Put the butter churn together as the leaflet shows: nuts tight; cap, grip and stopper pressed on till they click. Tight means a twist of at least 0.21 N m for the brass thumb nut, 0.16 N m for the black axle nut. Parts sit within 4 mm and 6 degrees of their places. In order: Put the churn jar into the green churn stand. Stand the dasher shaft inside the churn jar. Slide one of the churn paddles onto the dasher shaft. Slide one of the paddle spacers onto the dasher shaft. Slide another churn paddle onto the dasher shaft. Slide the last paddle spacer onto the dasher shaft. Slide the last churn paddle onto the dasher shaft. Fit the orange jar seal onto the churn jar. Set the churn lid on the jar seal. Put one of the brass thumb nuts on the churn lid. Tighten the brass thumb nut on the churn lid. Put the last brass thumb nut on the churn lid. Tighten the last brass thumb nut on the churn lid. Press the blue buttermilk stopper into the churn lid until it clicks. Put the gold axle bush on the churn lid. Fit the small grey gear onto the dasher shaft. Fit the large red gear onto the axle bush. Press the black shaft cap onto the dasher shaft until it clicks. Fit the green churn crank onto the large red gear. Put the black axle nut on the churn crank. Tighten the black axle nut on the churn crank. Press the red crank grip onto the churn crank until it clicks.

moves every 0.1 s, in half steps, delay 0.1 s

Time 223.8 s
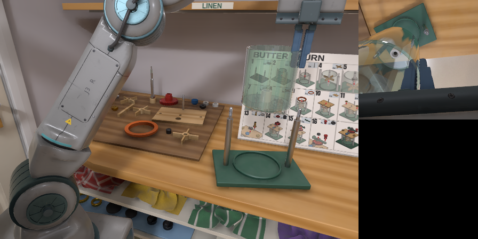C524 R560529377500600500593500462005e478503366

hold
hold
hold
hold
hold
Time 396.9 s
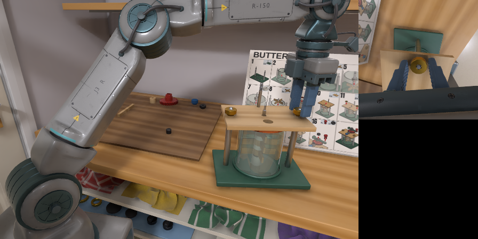C524 R568557381500600500535500406033e481509379

R500500500499382502500
R500500500499384502500
R500500500500384500500
R500500500500382500500
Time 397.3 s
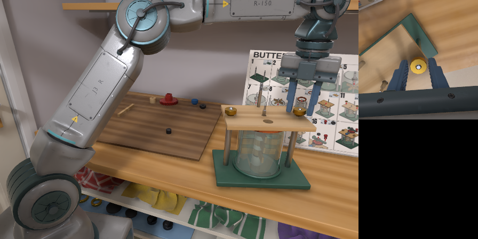C524 R568557381500600500596500473033e481507374

R501500498500382500500
R500500500498384499500e501494485
R499500502500384500500
R499500502499382502500
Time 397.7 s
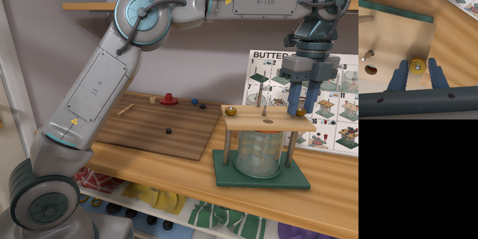C524 R568557381500600500590500544033e481506370

R503500499499382502500
R500500500500390500500
R498498499500430500500
R500498500500472500500
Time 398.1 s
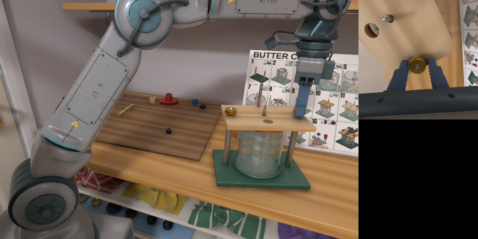C524 R568557381500600500532500595033e481505366

hold
R500500500
R498500499500508500482
R500500500500546500500
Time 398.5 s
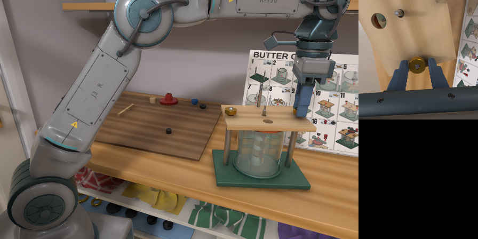C524 R568557381500600500527500596033e482505366

R500502500501590498500
R499502502501612498500e496504524
R499502502501618498500
R499500502500618500500
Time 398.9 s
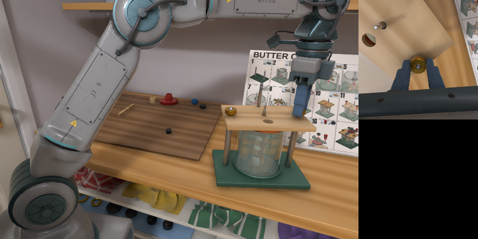C524 R568557381500600500578500563025e481506370

R499500502501618498500
R499500502501616498500
R499500502501616498500
R499500502501618498500e500510525
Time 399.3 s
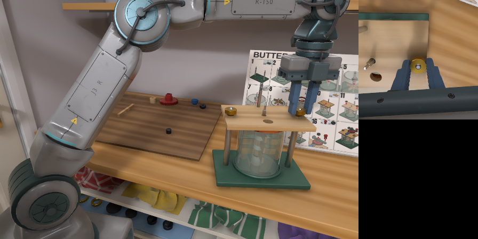C524 R568557381500600500597500474025e481507374

R499500502501618498500
R499500502501618498500
R499500502501618498500
R499500502501618498500
